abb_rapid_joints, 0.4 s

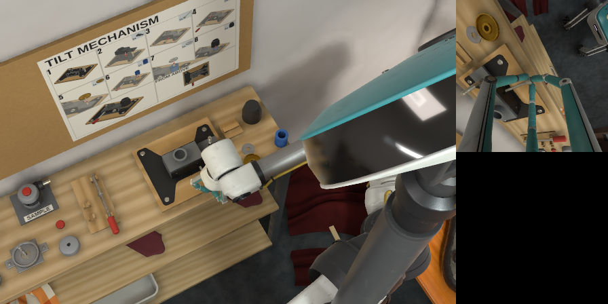R joints 57 45 -90 120 46 -82 -31, 489 -140 40, 18 -3 -98, -33 94 -9, 10, tips 0 -15 199, 3 2 199, -13 8 199. Torso joints 434. Base. Camera -82 255 1610, 36 -28 -89, -62 -79 0
MoveAbsJ [56.6,45.0,-89.5,120.5,46.2,-82.1,-30.8], vmax, fine, tool0;
g_MoveTo 9.6;
Set_thumb [0.0,-14.5,199.2];
Set_index [3.4,1.9,198.5];
Set_middle [-13.0,7.8,198.9];
Set_torso [433.5];
Set_base [0.0,0.0,0.0];

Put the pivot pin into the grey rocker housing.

MoveAbsJ [56.5,45.1,-89.9,120.1,44.5,-81.4,-31.6], vmax, fine, tool0;
g_MoveTo 0.0;
Set_thumb [0.0,-7.2,197.1];
Set_index [-0.6,-0.1,196.5];
Set_middle [-3.0,-1.2,194.9];
Set_base [0.0,-0.2,0.0];
